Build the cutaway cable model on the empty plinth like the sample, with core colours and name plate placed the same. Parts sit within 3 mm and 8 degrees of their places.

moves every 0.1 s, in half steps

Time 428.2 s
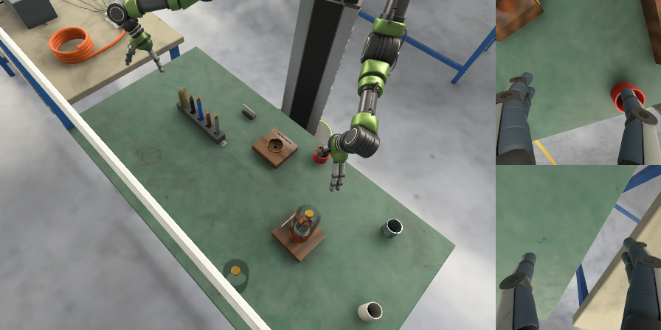C560 R394736515488599493403490523126t500425646i512574647m488574647e467657535 L576736385491599486479512597126t500575645i512426647m488426647e612666457

R504498501 L502498500
B498496500
B491485499
R502498502 L501498504 B483471499
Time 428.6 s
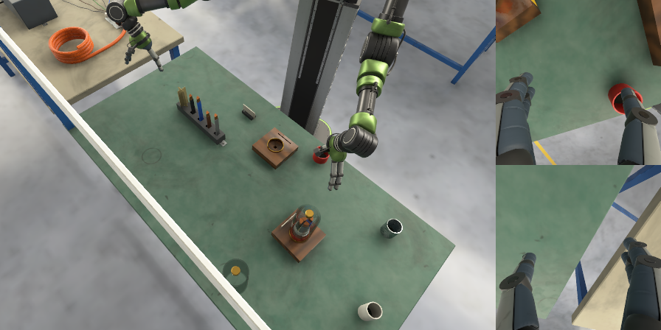C560 R393736517488599493403490523126t500425646i512574647m488574647e465657537 L574737387490599487479511597126t500575645i512426647m488426647e610665459

B476460498
B472453498
B470451497
B472454498
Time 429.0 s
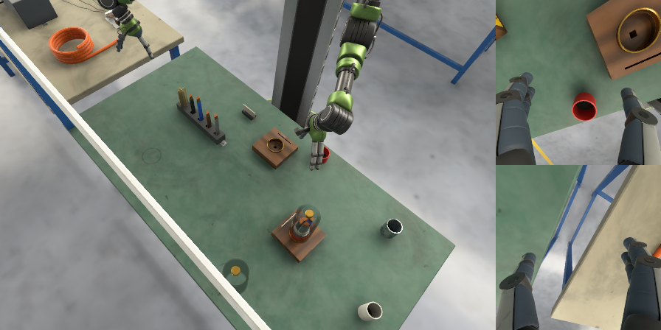C560 R378736539489599492403491524126t500425646i512574647m488574647e453657556 L559735408491599486480512597126t500575645i512426647m488426647e598666477

L505502495 B478464498
B487478499
hold
hold
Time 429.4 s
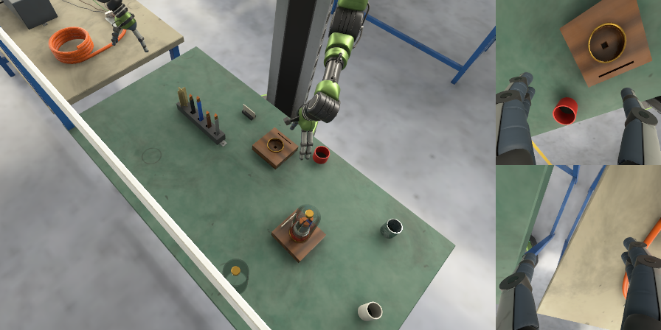C560 R373736547489599492403491524126t500425646i512574647m488574647e446657566 L553735415491599486480512597126t500575645i512426647m488426647e590665486

hold
hold
hold
hold
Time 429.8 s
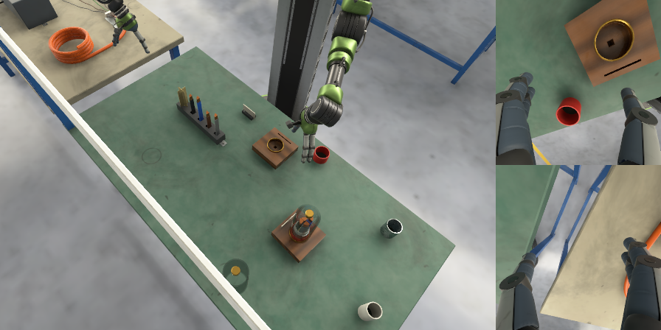C560 R374736545488599493403490524126t500425646i512574647m488574647e446657565 L554736414491599486480512597126t500575645i512426647m488426647e590666486

hold
hold
R505496497
hold
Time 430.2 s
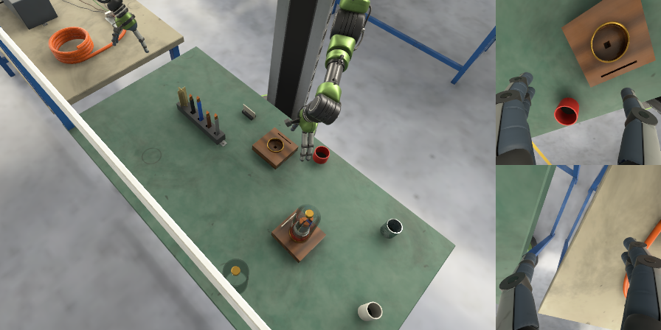C560 R374736546489599493403491524126t500425646i512574647m488574647e446657566 L554736414491599486480512597126t500575645i512426647m488426647e590665486

hold
hold
hold
R517508492498498500500t500506500i500494500m500494500
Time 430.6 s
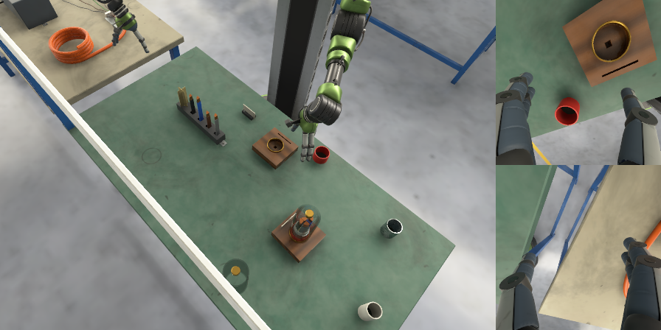C560 R374736546488599493403490524126t500425646i512574647m488574647e446657566 L554736414491599486480512597126t500575645i512426647m488426647e590666486

R537516479496496501500t500512500i500488500m500488500
R567528457493492503500
R592532441491488505500t500511499i500490499m500490499
R608532429489484504500t500511500i500489500m500489500
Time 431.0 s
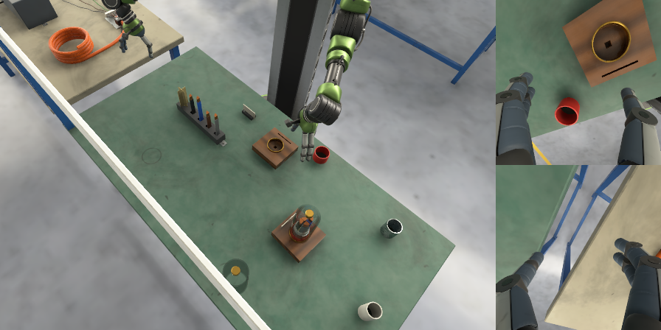C560 R383741539488599489403490520103t500439646i512560647m488560647e454662565 L554736414491599486480512597126t500575645i512426647m488426647e590665486

R617528422489482504500t500511500i500489500m500489500
R621520419487480504500t500512500i500488500m500488500
R622514415487478506500t500511500i500489500m500489500
R624508415485474506500t500511500i500488500m500488500
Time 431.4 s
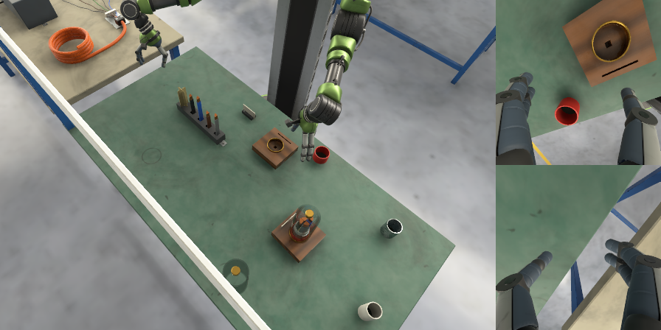C560 R401744526486597482401488510076t500453646i512546647m488546647e470670564 L554736414491599486480512597126t500575645i512426647m488426647e590666486

R624504415485472506500t500512500i500488500m500488500
R625502418485470504500t500512500i500488500m500488500
R627498420485470504500t500512500i500488500m500488500
R627496422488468502500t500512500i500488500m500488500
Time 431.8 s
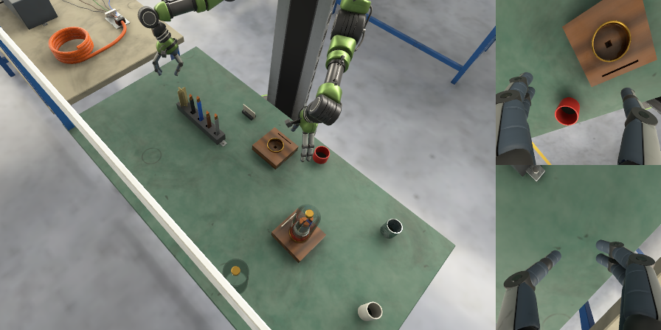C560 R418745514487596474401486497052t500465646i512534647m488534647e485675565 L554736414491599486480512597126t500575645i512426647m488426647e590665486

R629494424488466502500t500512500i500488500m500488500
R629494424490466501500t500512500i500488500m500488500
R630494426490466499500t500509497i500493498m500493498
R630492428493466495500t500503500i500497500m500497500
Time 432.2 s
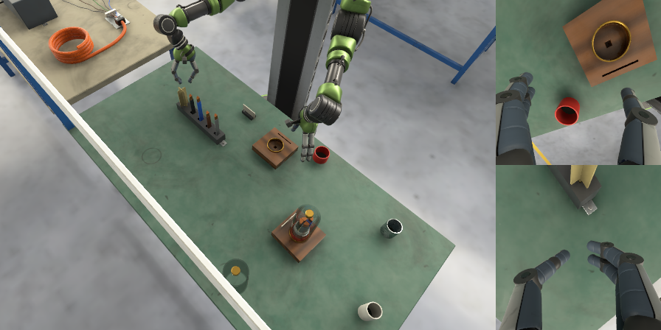C560 R440744500492594466404484478024t500480645i512520646m488520646e495676567 L554736414491599486480512597126t500575645i512426647m488426647e590665486

R632492431493464493500t500507498i500494499m500494499
R631492433495464491500t500516494i500487496m500487496
R633494435498466490500t500503499i500498499m500498499
R633494437498466490500t500495502i500502501m500502501
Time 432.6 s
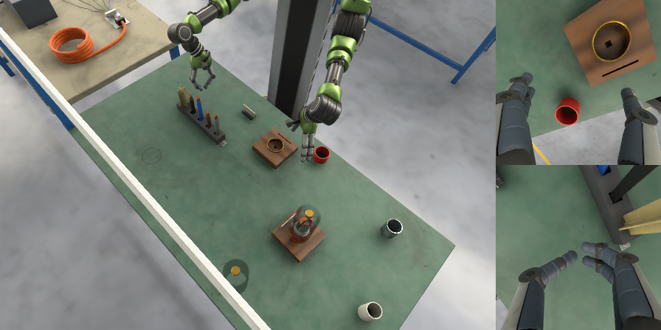C560 R461743489503593464409487461008t500488642i512514644m488514644e499677568 L554736414491599486480512597126t500575645i512426647m488426647e590665486

R634494439500468488500
R636494439500468486500
R636494441500470484500t500498501
R634496445500472484500
